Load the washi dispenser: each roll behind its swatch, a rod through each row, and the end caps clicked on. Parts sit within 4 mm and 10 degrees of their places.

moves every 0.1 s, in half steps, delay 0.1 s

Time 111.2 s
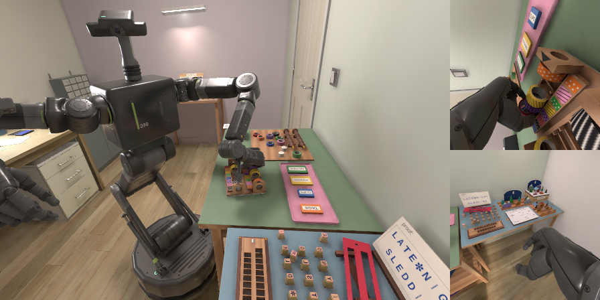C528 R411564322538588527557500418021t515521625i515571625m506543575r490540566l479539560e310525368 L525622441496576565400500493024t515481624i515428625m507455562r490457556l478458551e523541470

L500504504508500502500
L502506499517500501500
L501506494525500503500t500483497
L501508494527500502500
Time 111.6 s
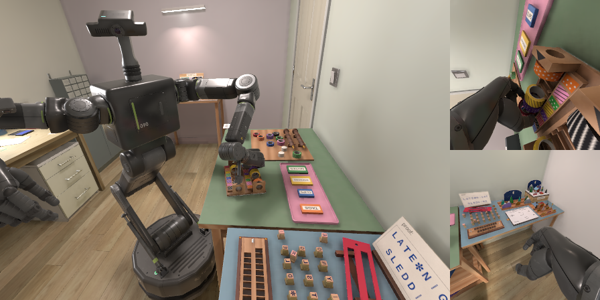C528 R411564322538588527557500418021t515521625i515571625m506543575r490540566l479539560e310525368 L525623442495572569400500493024t515481624i515428625m507455562r490457556l478458551e522542468

L501506497517500501500
L500506500
L501506502497500499500e498496497
L501508502
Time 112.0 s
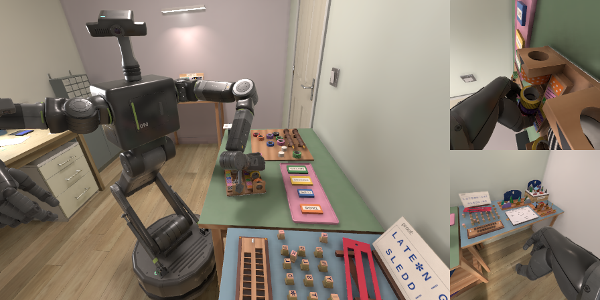C528 R411564322538588527557500418021t515521625i515571625m506543575r490540566l479539560e310525368 L525624441495563578400500493024t514481624i515428625m507455562r490457556l478458551e519545463

L501504502497500499500
hold
hold
hold
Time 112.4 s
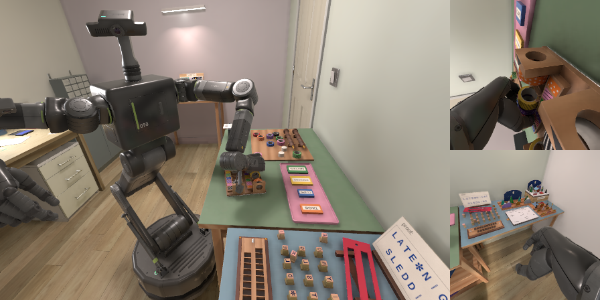C528 R411564322538588527557500418021t515521625i515571625m506543575r490540566l479539560e310525368 L525625441495564576400500493024t514481624i515428625m507455562r490457556l478458551e519545462

Lt501491499i501508499
Lt500499500i500501500
Lt500501500i500499500
Lt500501500i500499500
Lt500502500i500498500
Lt500503500i500498500
Lt500506500i500493500m500501504r500500503l500501503
Lt500504500i500494500m500502507r500501504
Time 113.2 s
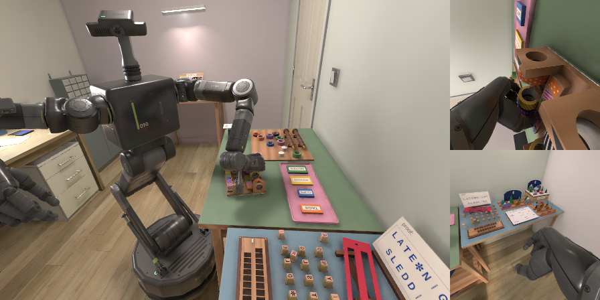C528 R411564322538588527557500418021t515521625i515571625m506543575r490540566l479539560e310525368 L525625441495564576400500493029t514484625i515425626m507455562r490457556l478458551e519545462

Lt501502500i500496500m500501508r500502507l501502506
Lm500501507l500501504
Lr500499503l500500503
L498498501t500499500m499500503r500500502l500500502
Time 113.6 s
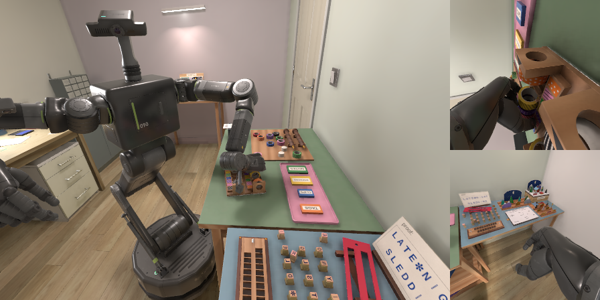C528 R411564322538588527557500418021t515521625i515571625m506543575r490540566l479539560e310525368 L525625441495564576400500493034t515488625i515420626m507457572r490459563l478460557e519545462

L497498502r500500502
L497500502m500499502r500501503
L498490501r500501501l501500501
L501476502m500500501r500501501l501500501
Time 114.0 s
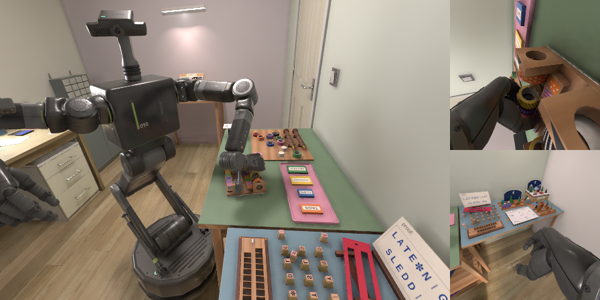C528 R411564322538588527557500418021t515521625i515571625m506543575r490540566l479539560e310525368 L525625441495564576400500493034t515487625i515420626m506456574r490459565l478461558e519545462

L504454510493500500500
L507438522482502502500
L510436531471504502500
L511454540466504502500
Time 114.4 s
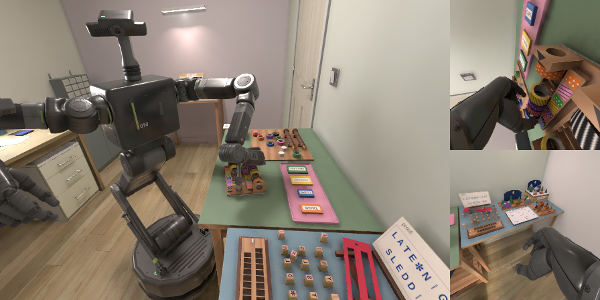C528 R411564322538588527557500418021t515521625i515571625m506543575r490540566l479539560e310525368 L525617442495568573400500494034t515487625i515420626m506456575r490460566l479461559e522539468

L511474543462504503500
L511486543462504503500e518476607
L511494543460504504500e511484611
L509498541462504503500e505494613
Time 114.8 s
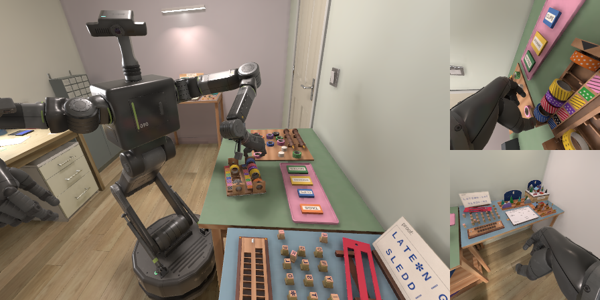C528 R411564322538588527557500418021t515521625i515571625m506543575r490540566l479539560e310525368 L527612450496585553400497498034t515487625i515420626m506456575r490460566l479461559e527531489

L509500541459506502500e498500624
L511500540461506501500e488512628
L509502541460504504500e479534639
L509502541462504503500e467546639
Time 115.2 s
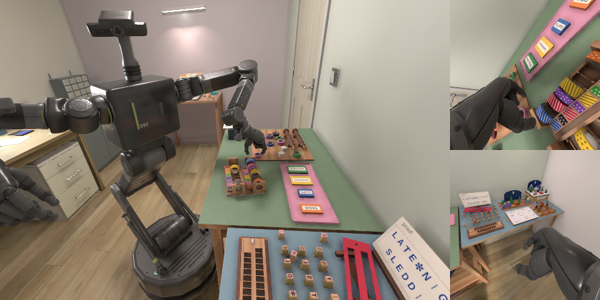C528 R411563322539588527557500418021t515521625i515571625m506543575r490540566l479539560e310525368 L529612457496596527400495503034t515487625i515420626m506456575r490460566l479461559e527531514

L509502541461504501500e453544636
L511502540461506501500
L508504540460506504500
L509504541460504504500
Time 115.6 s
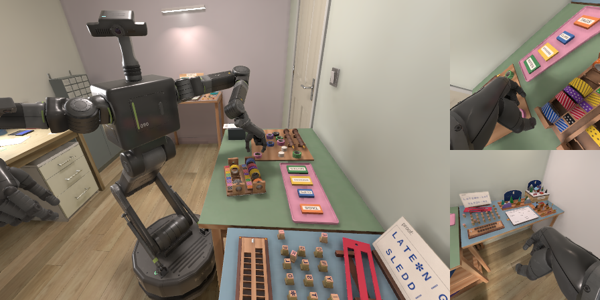C528 R411563322539588527557500418021t515521625i515571625m506543575r490540566l479539560e310525368 L531612464495600500400495508034t515487625i515420626m506456575r490460566l479461559e518540541

L511504540459504502500
L512504542459504502500
L511508540459506502500
L511512540462506503500
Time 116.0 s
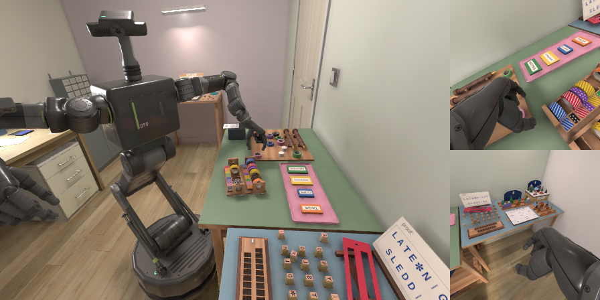C528 R411563322539588527557500418021t515521625i515571625m506543575r490540566l479539560e310525368 L533613472492595469401496513034t515487625i515420626m506456575r490460566l479461559e494549567

L511518540462504503500
L514524541460504504500
L513538536462504503500
L511550529469504500500
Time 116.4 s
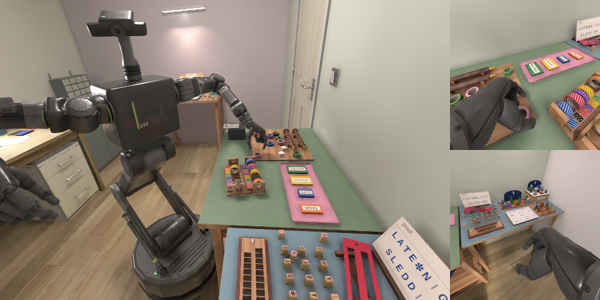C528 R411563322539588527557500418021t515521625i515571625m506543575r490540566l479539560e310525368 L535616479489584448401498517034t515487625i515420626m506456575r490460566l479461559e482550574

L506556517481502500500
L503548508
L501534502
hold
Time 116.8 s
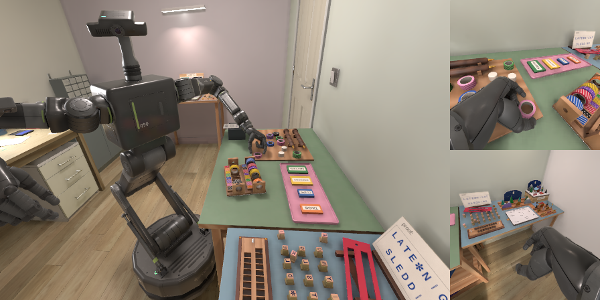C528 R411563322538588527557500418021t515521625i515571625m506543575r490540566l479539560e311525368 L536627483488576436402500519034t515487625i515420626m506456575r490460566l479461559e479555575

L501502497500500500500
hold
hold
L502500499
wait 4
L502500496
hold
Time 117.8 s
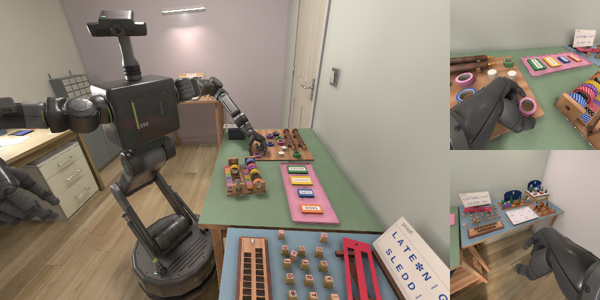C528 R411563322538588527557500418021t515521625i515571625m506543575r490540566l479539560e310525368 L536628483488576436402500519034t515487625i515420626m506456575r490460566l479461559e479556575

hold
hold
Lt500495500i500505500
hold
Lt500495500i500505500
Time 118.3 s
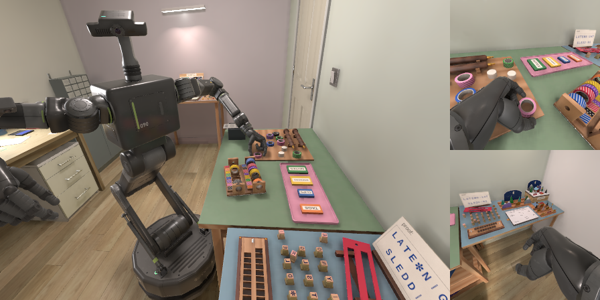C528 R411563322538588527557500418021t515521625i515571625m506543575r490540566l479539560e310525368 L536628482488576436402500519032t515486625i515421626m506456575r490460566l479461559e479556575

Lt500496500i500506500
Lt500496500i500506500
Lt500499500i500501500
Lt501494499i501506499m500500499r500500499
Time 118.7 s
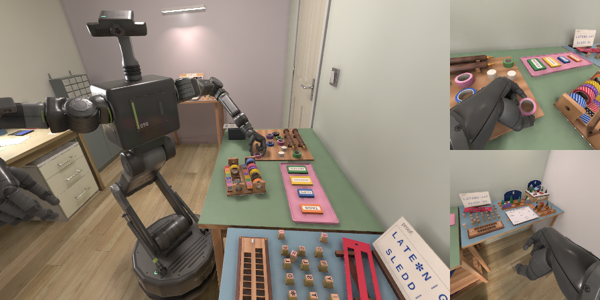C528 R411563322538588527557500418021t515521625i515571625m506543575r490540566l479539560e310525368 L536628482488576436402500519025t515482625i515426626m506456575r490460566l479461559e479556575

Lt501488498i502512498m500500497r500500497l500500498
Lt501484496i502517496
Lm500500497r500500497l501500497
Lt501483497i501517496m500500497r500500497
Lt501483497m500500497l501499498
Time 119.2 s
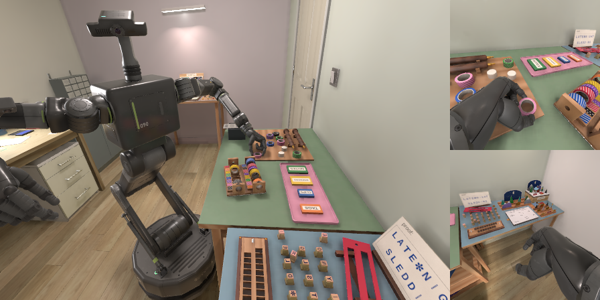C528 R411563322538588527557500418021t515521625i515571625m506543575r490540566l479539560e310525368 L536629482488576436402500519023t515480624i516428625m506456571r490460563l479461557e479556575

L502490499m500500497r500500497l500500498
L502474499
L495452489504500500500m500500497r500499497l500500498
L489430471513498499500
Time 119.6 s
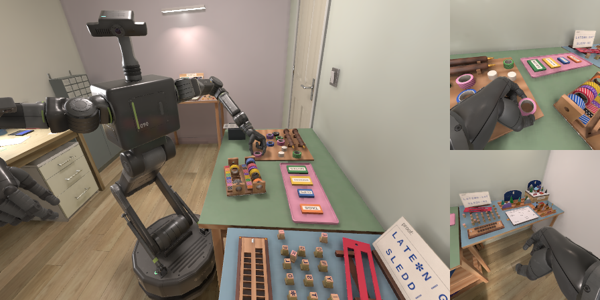C528 R411563322538588527557500418021t515521625i515571625m506543575r490540566l479539560e310525368 L536625482488576436402500519023t515480624i515428625m506456568r490460560l479460554e479553575

L480430453523496499500m500500497r500499498l500499498
L473450439533496500500e558484475
L471470428539494499500m500499498r500499498e597480448
L470482427541494498500m500499498l500499499
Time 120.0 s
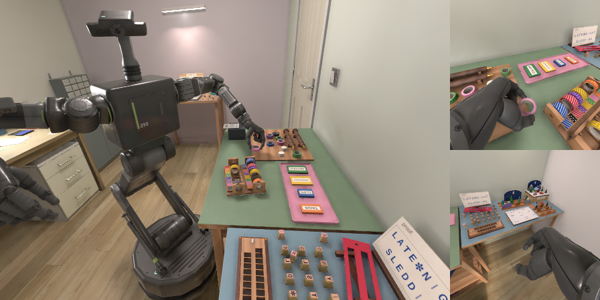C528 R411563322538588527557500418021t515521625i515571625m506543575r490540566l479539560e311525368 L531614473490586451401497516023t515480624i515428625m506456564r490459558l478459552e490549570

L474484429540492496500
L472488433541492498500r499498499
L471488431541494498500
L471490431541494498500
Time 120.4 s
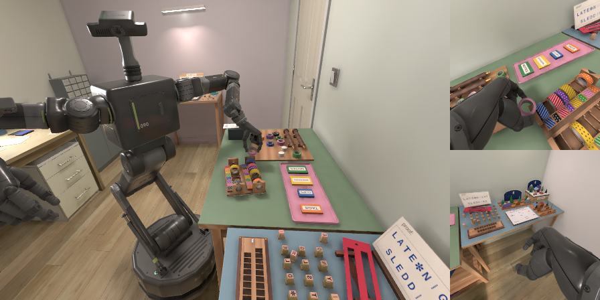C528 R411563322538588527557500418021t515521625i515571625m506543575r490540566l479539560e311525368 L526611461493596473401496511024t515480624i515428625m506455563r490458556l478458551e509545553

L472490430541494498500e583454320
L471490431541494498500
L472488430541494498500e533458316
L470490429541494498500e513462322
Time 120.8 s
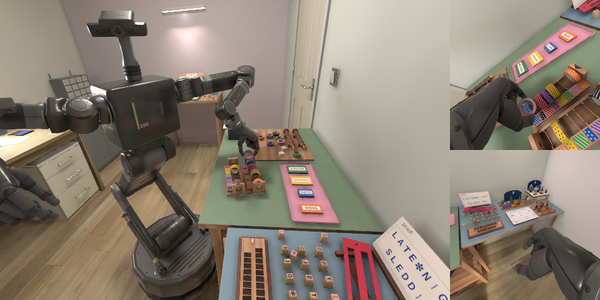C528 R411563322538588527557500418021t515521625i515571625m506543575r490540566l479539560e310525368 L519609447496600504400495504024t515480624i515428625m506455563r489457556l478458551e527534510

L471490431541494498500
L469492432541494498500
L470490429541494498500e462474346
L470492429539494499500e444460351
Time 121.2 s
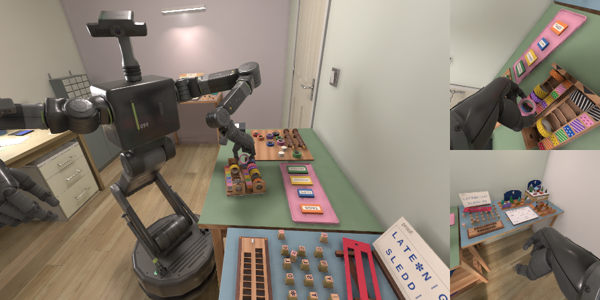C528 R411564322538588527557500418021t515521625i515571625m506543575r490540566l479539560e310525368 L513607433496595532400497498024t515480624i515428625m506455563r489457556l478458551e524530477

L471498431538494497500e431468357
L471514435536496496500e430500374
L476530451528496499500
L488532474
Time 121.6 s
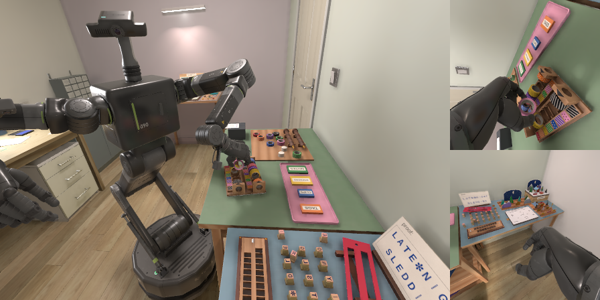C528 R411564322538588527557500418021t515521625i515571625m506543575r490540566l479539560e310524368 L507608420496583556400500494024t515480624i515428625m506455563r489457556l478458551e511528452

L498534497
L502516503500500500500
hold
hold
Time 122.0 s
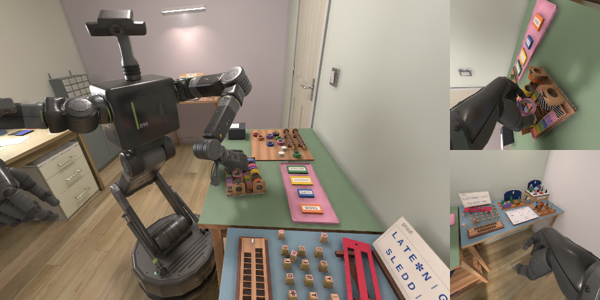C528 R411564322538588527557500418021t515521625i515571625m506543575r490540566l479539560e310525368 L506613419495581559400500493024t515480624i515428625m506455563r489457556l478458551e510532450

L500498500
hold
hold
hold
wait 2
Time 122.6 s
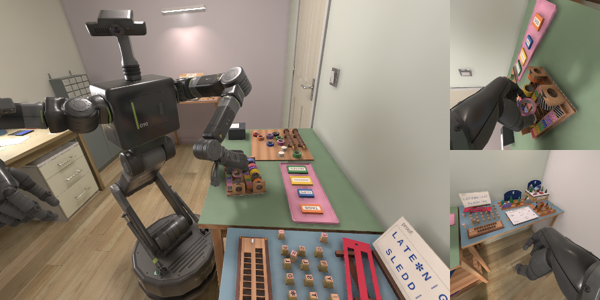C528 R411564322538588527557500418021t515521625i515571625m506543575r490540566l479539560e310525368 L506613418495581559400500493024t515480624i515428625m506455563r489457556l478458551e510532450

L500498504t500483496
hold
hold
hold
L500510500
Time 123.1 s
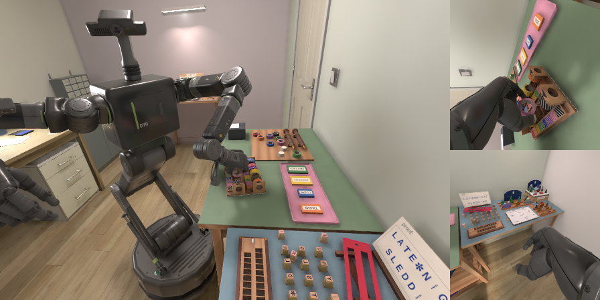C528 R411564322538588527557500418021t515521625i515571625m506543575r490540566l479539560e310525368 L506613419496581559400500493023t514480624i515428625m506455563r489457556l478458551e510532450

L500520500500502500500
L498528501
L500530500
L500530500
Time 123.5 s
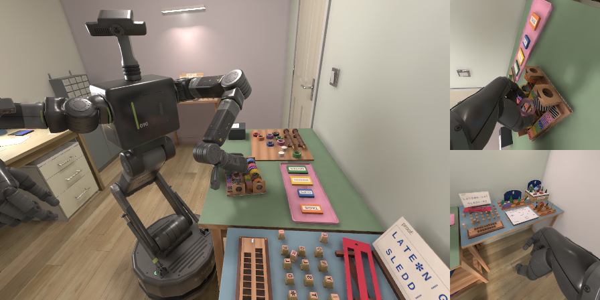C528 R411564322538588527557500418021t515521625i515571625m506543575r490540566l479539560e310525368 L506617419496580559400500494023t514480624i515428625m506455563r489457556l478458551e510534449

L500526500
L501518502
L501510502
L500504504
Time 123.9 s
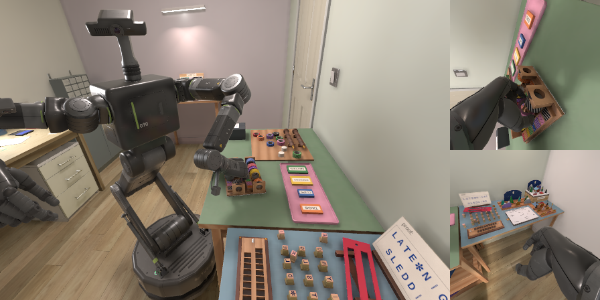C528 R411564322538588527557500418021t515521625i515571625m506543575r490540566l479539560e310525368 L506622418496581559400500494023t514480624i515428625m506455563r489457556l478458551e509538448

L500502507
L502502503512500500500
L501506497524500501500
L500508493534500502500
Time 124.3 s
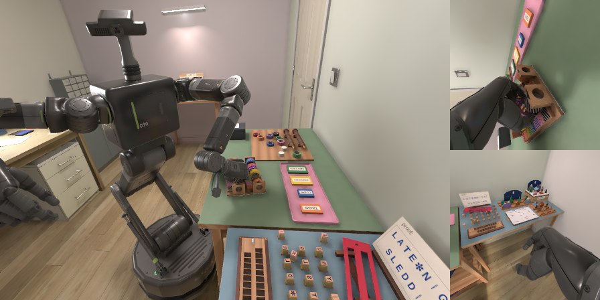C528 R411564322538588527557500418021t515521625i515571625m506543575r490540566l479539560e310525368 L506623419496576565400500494023t514480624i515428625m506455563r489457556l478458551e507541445

L500508493534500502500e469550465
L500508496523500502500e482546483
L500508500e496532498
L501504502497500499500e503516505
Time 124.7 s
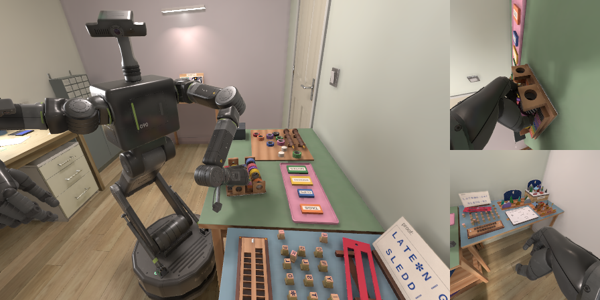C528 R411564322538588527557500418021t515521625i515571625m506543575r490540566l479539560e310525368 L506624418495564577400500493023t514480624i515428625m506455563r489457556l478458551e504548441

L501506502494500499500e507514507
L501504502
hold
hold
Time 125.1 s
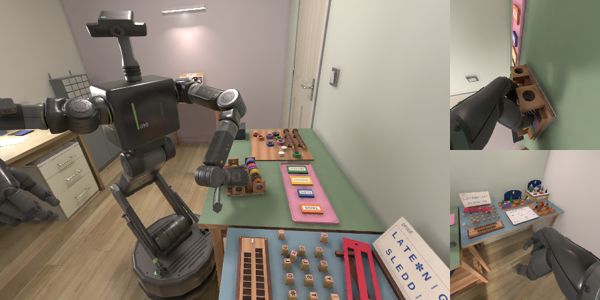C528 R411564322538588527557500418021t515521625i515571625m506543575r490540566l479539560e310525368 L506625418495565576400500493023t514480624i515428625m506455563r489457556l478458551e505551442

hold
Lt502487498i502513498
Lt501496499i501504499
Lt500501500i500499500
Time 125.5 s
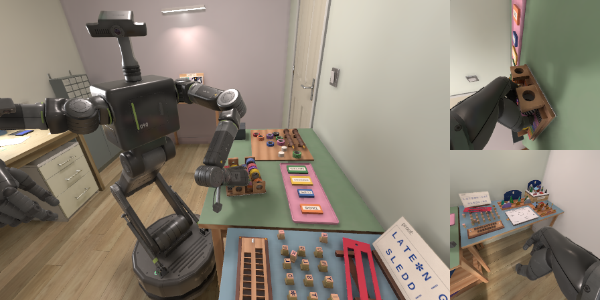C528 R411564322538588527557500418021t515521625i515571625m506543575r490540566l479539560e310525368 L506625418495565576400500493025t514481624i515427625m506455563r489457556l478458551e505551442

Lt500501500
Lt500502500i500499500
Lt500502500i500498500
Lt500505500i500494500m500500502r500501501l500501501
Li500494500m500501506r500501502l500500503
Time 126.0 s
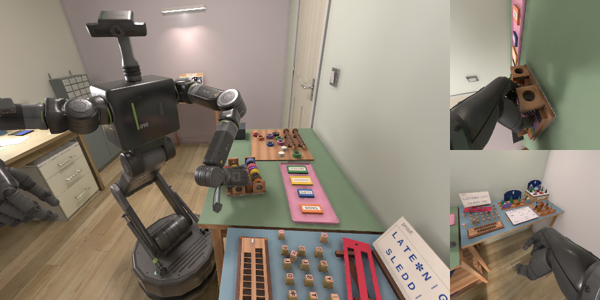C528 R411564322538588527557500418021t515521625i515572625m506543575r490540566l479539560e310525368 L506625418495565576400500493028t514483624i515425625m506455563r489457556l478458551e505551442

Lt501503500r500502506l500501504
Lm500500506r500501504
Lm500500506r501503504l501502505
Lr501502503l501502503
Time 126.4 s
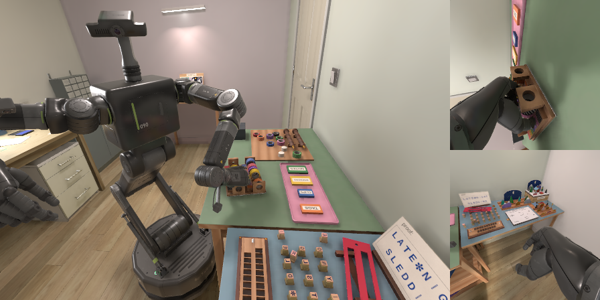C528 R411564322538588527557500418021t515521625i515571625m506543575r490540566l479539560e310525368 L506625418495565576400500493034t515487624i515419625m506456569r490459561l478459555e505551442

L501496502m500500503r500501503l501501503
L501482502
L502464506m500500501r500499502l501500501
L509440518494500499500e522446524
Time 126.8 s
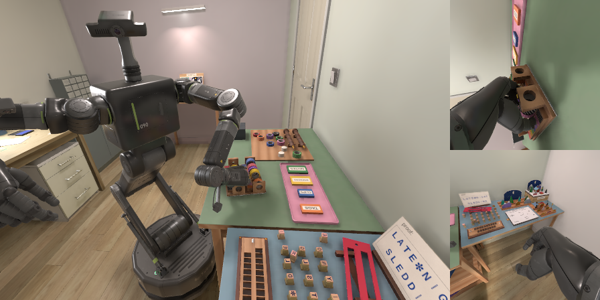C528 R411564322538588527557500418021t515521625i515572625m506543575r490540566l479539560e310525368 L506624418495565576400500493034t515487624i515419625m506456574r490461564l478461559e505550443

L519426538488500500500l500500501e538422545
L535438568480498498500r500499501e549406571
L547464593473496495500e559418598
L553486606468496494500e562446617
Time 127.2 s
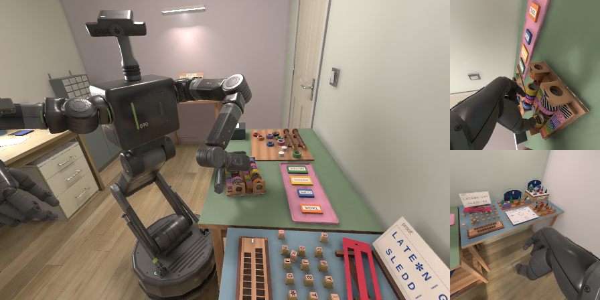C528 R411564322539588527557500418021t515521625i515571625m506543575r490540566l479539560e310525368 L511612427496573568400501493034t515487624i515419625m506456574r490460566l479461560e515532457

L553496611466496495500e559466635
L553498611466496495500
L555498610464496495500
L552502609464496495500
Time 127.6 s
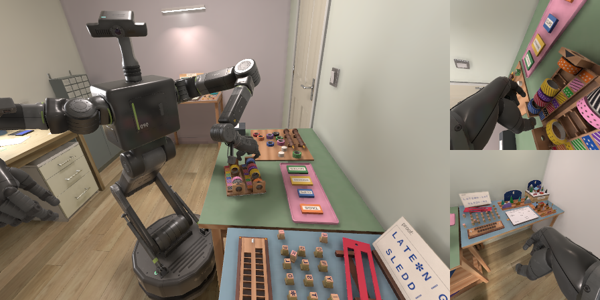C528 R411563322539588527557500418021t515521625i515571625m506543575r490540566l479539560e310525368 L522611448497587549401503490034t515487624i515419625m506456574r490459566l478461560e526526487

L553500611464496495500e507516694
L553500611465496494500
L553502611465496494500
L550500606465496494500
